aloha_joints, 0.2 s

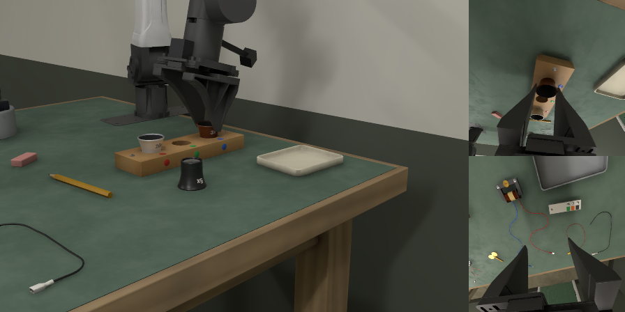R joints 0 24 74 81 90 1, 400 -296 127, 3 1 -100, 2 100 1, 75. L joints 14 1 120 54 76 -69, 326 234 44, 3 -26 -97, 99 11 0, 36. Camera 998 -303 248, -72 63 -29, 66 75 0
[0.240, 0.024, 2.090, 0.938, 1.325, -1.207, 0.48, 0.004, 0.416, 1.293, 1.407, 1.563, 0.024, 1.00]

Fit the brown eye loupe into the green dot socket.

[0.240, 0.018, 2.064, 0.972, 1.328, -1.206, 0.35, 0.004, 0.416, 1.293, 1.407, 1.563, 0.024, 1.00]
